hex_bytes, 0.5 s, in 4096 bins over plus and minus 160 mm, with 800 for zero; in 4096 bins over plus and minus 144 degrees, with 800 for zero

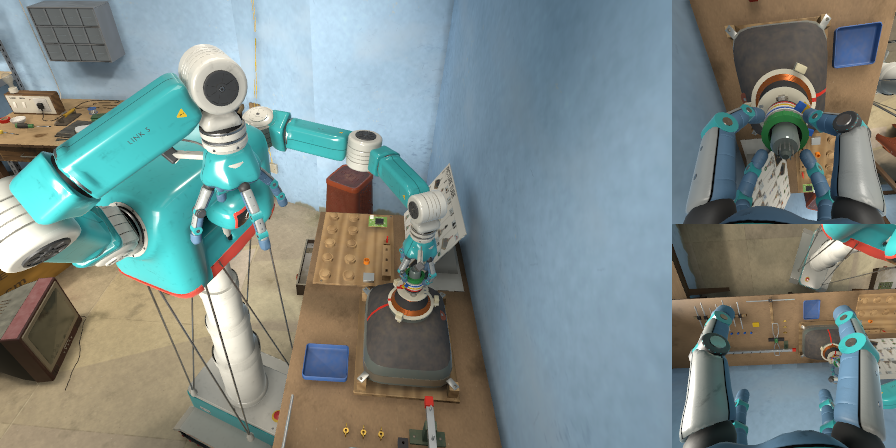R -150 388 492, 0 100 0, 80 -1 60, 126, tips 0 -73 123, 72 0 123, 0 72 123, -72 0 123. L 198 773 743, -1 100 0, -83 -1 -56, 58, tips 0 36 123, 36 0 123, 0 -36 123, -36 0 123. Base. Camera 1806, -1 63 77, 100 1 0

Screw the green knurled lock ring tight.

8008008008008008000008008008008008008008008008008008008007FF8098018018024788A1800800800800800800800800800800800800800800800
